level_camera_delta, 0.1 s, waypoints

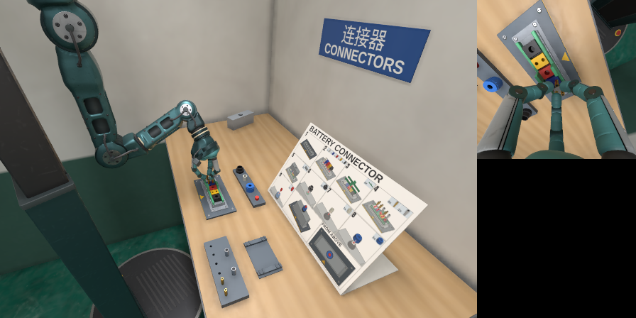R -123 547 701, -1 100 1, -77 -1 64, 13, tips 0 -14 152, 13 8 153, -13 7 153. Base. Camera 1432, -1 56 83, 100 2 0

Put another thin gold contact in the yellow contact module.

R514489430499522500499t500499501i500499500m500500500 B500500500
